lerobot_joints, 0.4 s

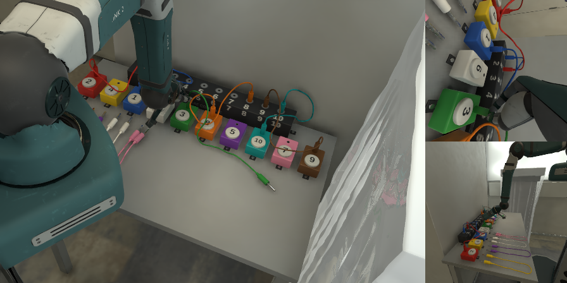R joints -35 86 89 -51 -59, 551 323 800, 70 -14 -70, 20 98 1, 0, tips 13 38 124, 16 54 126, 7 44 64. Torso joints 832. Base. Camera -12 -411 1653, 46 48 -75, 79 -60 9
{"j1.pos": -35.3, "j2.pos": 85.5, "j3.pos": 89.2, "j4.pos": -51.1, "j5.pos": -59.1, "grip.pos": 0, "thumb_x.pos": 13.2, "thumb_y.pos": 38.1, "thumb_z.pos": 124.0, "index_x.pos": 16.2, "index_y.pos": 54.2, "index_z.pos": 126.0, "middle_x.pos": 6.7, "middle_y.pos": 44.2, "middle_z.pos": 63.9, "t1.pos": 831.6, "forward.pos": 0.0, "left.pos": 0.0, "turn_left.pos": 0.0}

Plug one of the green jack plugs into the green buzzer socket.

{"j1.pos": -35.2, "j2.pos": 85.8, "j3.pos": 88.9, "j4.pos": -50.1, "j5.pos": -59.1, "grip.pos": 0, "thumb_x.pos": 15.9, "thumb_y.pos": 49.1, "thumb_z.pos": 120.0, "index_x.pos": 18.2, "index_y.pos": 41.1, "index_z.pos": 121.0, "middle_x.pos": 6.7, "middle_y.pos": 45.0, "middle_z.pos": 63.6, "t1.pos": 830.8, "forward.pos": 0.1, "left.pos": 0.0, "turn_left.pos": 0.0}
